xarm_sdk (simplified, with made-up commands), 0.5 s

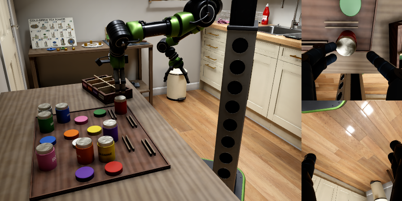R 246 -268 771, -2 -16 -99, 100 -1 -2, 126, tips 0 -75 146, 12 74 147, -12 74 147. L 320 374 933, 0 1 -100, 58 -82 -1, 53, tips 0 35 145, 12 -34 146, -12 -34 147. Base. Camera -155 1281 1308, 32 -86 -39, -94 -35 0
right.set_servo_cartesian([246.0, -268.1, 770.7, -179.0, 9.0, 89.4])
right.set_gripper_position(850)
right.move_thumb(0.0, -74.9, 145.6)
right.move_index(11.5, 73.7, 146.7)
right.move_middle(-11.5, 73.7, 146.7)
left.set_servo_cartesian([320.0, 374.0, 932.8, -179.5, -0.3, 35.3])
left.set_gripper_position(354)
left.move_thumb(0.0, 35.3, 145.4)
left.move_index(11.5, -34.4, 146.5)
left.move_middle(-11.5, -34.3, 146.6)
base.move(0.0, 0.0, 0.0)

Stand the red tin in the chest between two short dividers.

right.set_servo_cartesian([246.1, -268.4, 770.5, -179.0, 9.1, 89.4])
right.move_index(11.5, 73.6, 146.8)
right.move_middle(-11.5, 73.6, 146.8)
left.set_servo_cartesian([310.4, 382.3, 932.1, -178.9, 0.0, 35.4])
left.set_gripper_position(355)
left.move_thumb(0.0, 35.1, 145.4)
left.move_index(11.5, -34.7, 146.3)
left.move_middle(-11.5, -33.8, 146.8)
